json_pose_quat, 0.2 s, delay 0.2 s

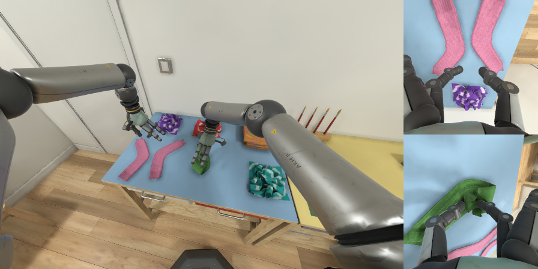R 578 -24 818, -45 21 -87, -79 36 50, 21, tips 0 -20 145, 23 103 129, 0 19 147, -23 101 131. L 646 282 935, 0 0 -100, 25 97 0, 29, tips 0 25 145, 23 -103 129, 0 -23 146, -23 -101 131. Base. Camera 140 0 1413, 72 -2 -69, -3 -100 0
{"right": {"position": [0.578, -0.024, 0.818], "rotation": [0.137, 0.521, -0.813, -0.219], "gripper": 0.021, "thumb": [0.000, -0.020, 0.145], "index": [0.023, 0.103, 0.129], "middle": [0.000, 0.019, 0.147], "ring": [-0.023, 0.101, 0.131]}, "left": {"position": [0.646, 0.282, 0.935], "rotation": [0.001, -0.125, -0.992, 0.001], "gripper": 0.029, "thumb": [0.000, 0.025, 0.145], "index": [0.023, -0.103, 0.129], "middle": [0.000, -0.023, 0.146], "ring": [-0.023, -0.101, 0.131]}, "base": [0.000, 0.000, 0.000]}

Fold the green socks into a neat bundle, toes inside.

{"right": {"position": [0.602, -0.035, 0.841], "rotation": [0.073, 0.574, -0.807, -0.118], "thumb": [0.000, -0.021, 0.145], "index": [0.023, 0.102, 0.130], "middle": [0.000, 0.018, 0.146], "ring": [-0.023, 0.103, 0.128]}, "left": {"position": [0.646, 0.282, 0.936], "gripper": 0.030, "ring": [-0.023, -0.103, 0.129]}}
